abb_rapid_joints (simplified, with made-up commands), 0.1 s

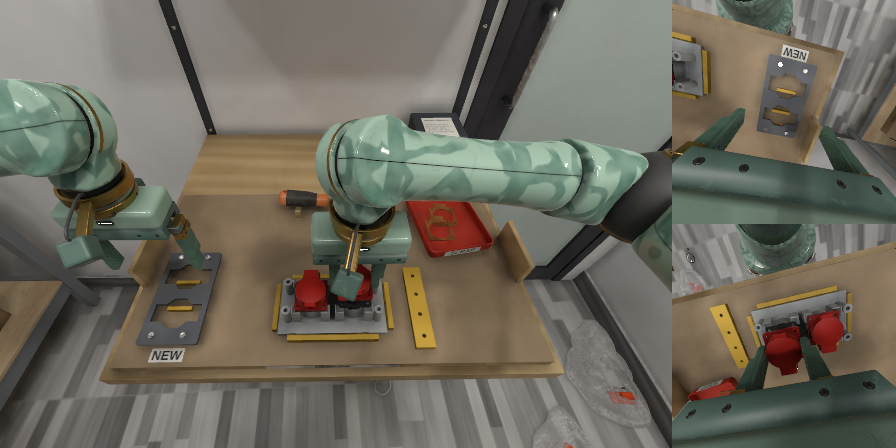R joints 85 19 -82 115 122 -122 135, 375 -28 112, 0 0 -100, -2 100 0, 44. L joints 103 61 -97 126 124 -105 99, 393 255 134, -1 1 -100, -1 100 1, 104. Torso joints 318. Base. Head 0 50. Camera 151 0 499, 64 0 -77, 0 -100 0
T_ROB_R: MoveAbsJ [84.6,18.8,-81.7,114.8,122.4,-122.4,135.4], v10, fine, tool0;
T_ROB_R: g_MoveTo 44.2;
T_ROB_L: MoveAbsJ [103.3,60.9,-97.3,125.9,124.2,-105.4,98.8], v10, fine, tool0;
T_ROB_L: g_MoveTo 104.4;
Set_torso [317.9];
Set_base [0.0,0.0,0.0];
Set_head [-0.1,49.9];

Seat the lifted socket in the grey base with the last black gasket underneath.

T_ROB_R: MoveAbsJ [84.6,18.9,-81.6,114.8,122.4,-122.3,135.3], v10, fine, tool0;
T_ROB_R: g_MoveTo 34.2;
T_ROB_L: MoveAbsJ [97.3,60.6,-98.1,125.6,115.7,-100.9,96.9], v300, fine, tool0;
Set_base [0.0,0.1,0.0];
